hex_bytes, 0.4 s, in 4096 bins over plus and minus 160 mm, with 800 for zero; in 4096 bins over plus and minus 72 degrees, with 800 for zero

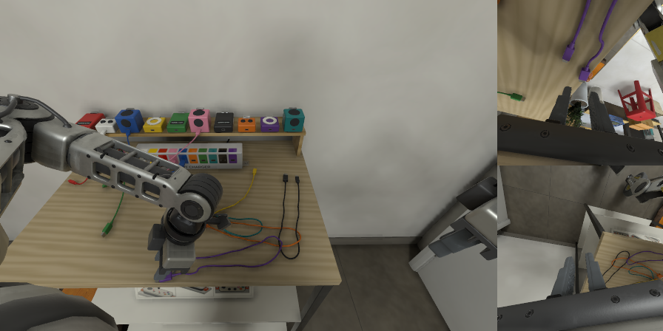R 300 310 165, -8 98 16, -90 0 -44, 19. L -178 447 193, -49 86 -14, 26 -1 -97, 29. Base. Head 25 42. Camera 504, 0 67 74, 100 0 0

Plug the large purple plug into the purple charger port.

800800800800800800D428F880A97A7F07FF7E5BCC800800800800800
